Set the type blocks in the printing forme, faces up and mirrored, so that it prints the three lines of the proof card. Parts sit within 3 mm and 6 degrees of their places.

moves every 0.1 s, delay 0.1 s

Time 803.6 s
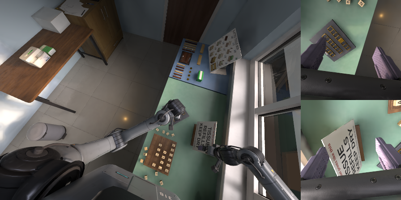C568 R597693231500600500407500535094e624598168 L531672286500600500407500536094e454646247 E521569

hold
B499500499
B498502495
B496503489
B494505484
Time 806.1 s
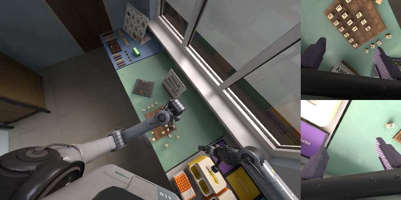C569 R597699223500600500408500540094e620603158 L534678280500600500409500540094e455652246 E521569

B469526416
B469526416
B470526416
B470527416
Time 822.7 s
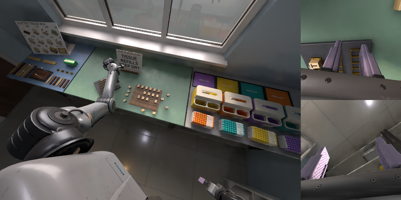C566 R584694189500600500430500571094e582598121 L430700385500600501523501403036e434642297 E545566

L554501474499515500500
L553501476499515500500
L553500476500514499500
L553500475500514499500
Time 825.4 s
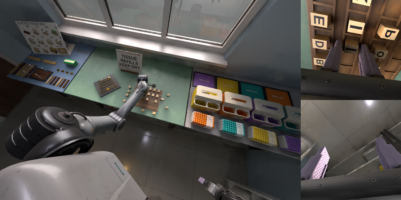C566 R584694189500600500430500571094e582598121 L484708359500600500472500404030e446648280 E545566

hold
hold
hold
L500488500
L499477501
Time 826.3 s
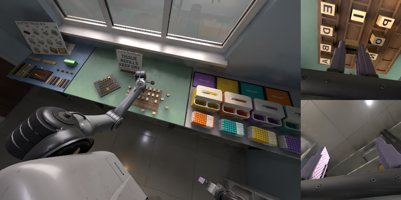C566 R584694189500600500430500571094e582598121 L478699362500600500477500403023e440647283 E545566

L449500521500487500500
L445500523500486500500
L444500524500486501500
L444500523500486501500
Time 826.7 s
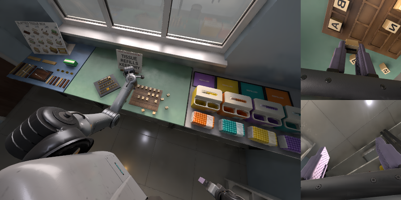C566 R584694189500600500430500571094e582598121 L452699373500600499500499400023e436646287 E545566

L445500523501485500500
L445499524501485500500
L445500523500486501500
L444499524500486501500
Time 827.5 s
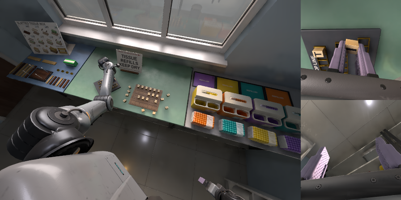C566 R584694189500600500430500571094e582598121 L406699392500600499540499409023e426633309 E545566

L462501515501490500500
L473501512501493501500
L485504507500496501500
L493505503
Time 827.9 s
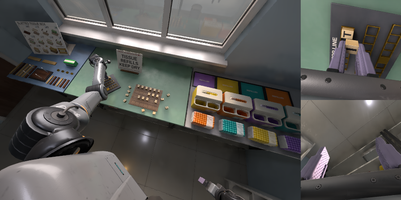C566 R584694189500600500430500571094e582598121 L391699399500600500552500415023e421624318 E545566

L498503501
hold
hold
L500509500
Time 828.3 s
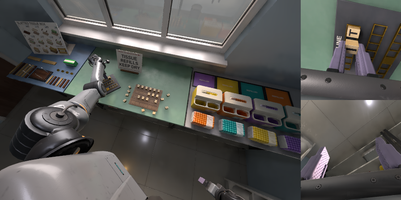C566 R584694189500600500430500571094e582598121 L390700399500600500553500415023e421623319 E545566

L499517500
L499516500
L500511501
L501506500
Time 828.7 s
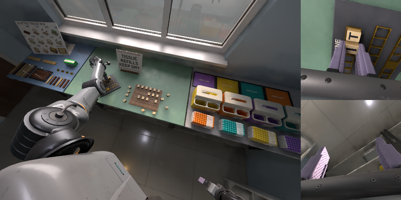C566 R584694189500600500430500571094e582598121 L390707399500600500553500415023e419620321 E545566

hold
hold
L500500500500501500513
hold
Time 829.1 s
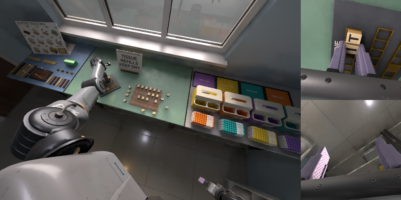C566 R584694189500600500430500571094e582598121 L390707399500600500552500415023e420620321 E545566

hold
hold
hold
hold
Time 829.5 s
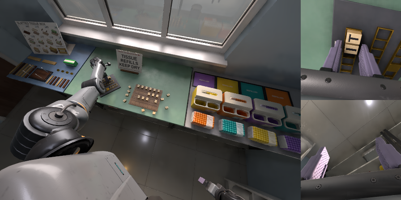C566 R584694189500600500430500571094e582598121 L390707399500600500552500415036e420620321 E545566

L500494500
L500484500
L501482500501503500500
L501486501501510500500
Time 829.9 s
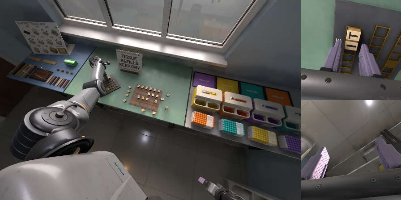C566 R584694189500600500430500571094e582598121 L390702399500600501550501414036e421624319 E545566

L503492501502520501500
L504497501503529502500
L506500500503535502500
L507500500503540503500
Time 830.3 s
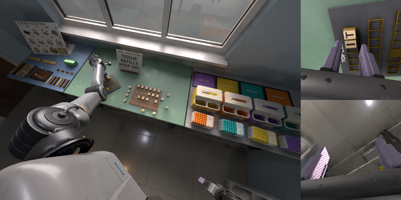C566 R584694189500600500430500571094e582598121 L392700399499600505511505401036e421629313 E545566

L507500499502541504500
L507500498502542504500
L508500498502542504500
L508499498502541504500
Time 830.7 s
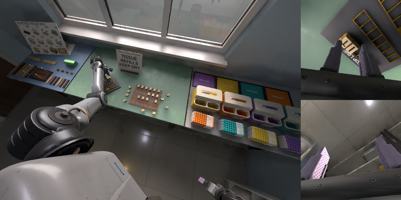C566 R584694189500600500430500571094e582598121 L395700399497599510448507415036e421634307 E545566

L509500498502541505500
L509500498502541506500
L509499497501541506500
L509499496501541506500e492504492
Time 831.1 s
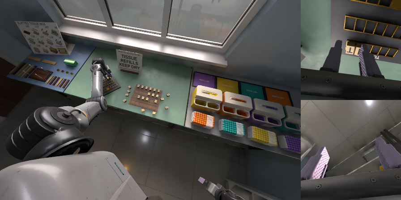C566 R584694189500600500430500571094e582598121 L399699398496599515407502463036e419638302 E545566

L510499496501541506500
L510499496501541507500
L509500497500532506500
L504500498500515502500
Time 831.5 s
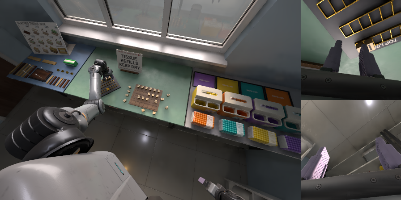C566 R584694189500600500430500571094e582598121 L404699396495598518402492520036e416639298 E545566

hold
hold
hold
L505500498500517504500
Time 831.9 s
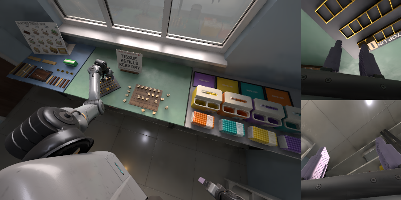C566 R584694189500600500430500571094e582598121 L404699396496598518403492523036e416639298 E545566

L510500495500535507500
L512500493500541508500
L513500492500541508500
L513499492500541509500
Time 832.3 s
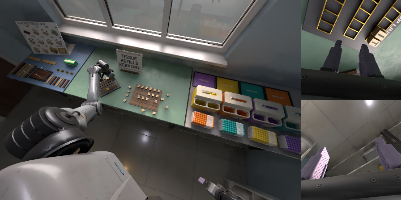C566 R584694189500600500430500571094e582598121 L409699393496598521434482572036e412639296 E545566

L513499492499541509500
L514500490499541508500
L515500489499541508500
L516500487498541508500
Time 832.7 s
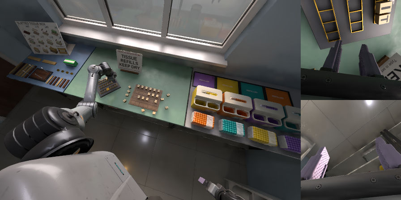C566 R584694189500600500430500571094e582598121 L415698389496597523493477597036e406638295 E545566

L517501487498541508500
L518501486498540508500
L519501482497540508500e492496500
L521501480496541507500e494497500
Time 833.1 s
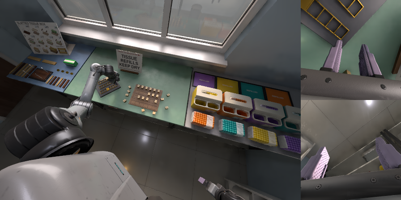C566 R584694189500600500430500571094e582598121 L423699382498598521555483582036e401635295 E545566

L522501478496541506500e493495502
L523501475495541506500e487489506
L525502471494541505500e480480513
L526502467493538504500e479476518
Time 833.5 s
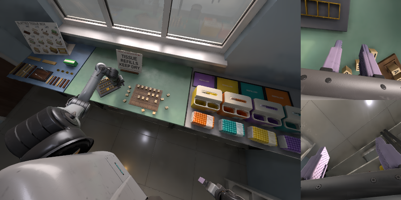C566 R584694189500600500430500571094e582598121 L435700369500599514597496526036e395630298 E545566

L525502464491534503500e484476520
L521502466491526502500e491478520
L516502473492517501500e495481517
L509504483494509500500e498488511
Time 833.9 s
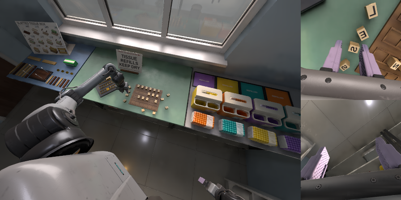C566 R584694189500600500430500571094e582598121 L443701355499600502600501490036e390621306 E545566

L504505492497503499500e499494506
L502504497
hold
L501500500500500500500
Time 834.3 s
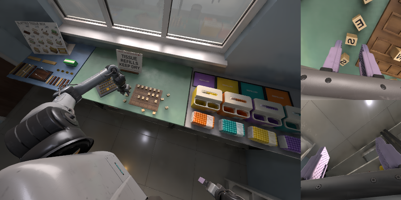C566 R584694189500600500430500571094e582598121 L444702354500600500599500489036e389619307 E545566

hold
L500502500
L499512500500501500500e499496503
L499522500500502500500e500493507
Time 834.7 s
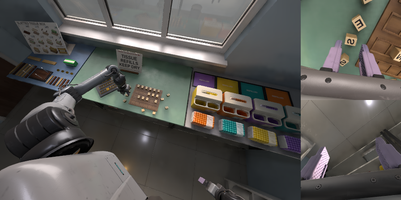C566 R584694189500600500430500571094e582598121 L444704353500600500599500488036e389619308 E545566

L499519501e501494506
L500511501e501497504
L500505500
L500502500
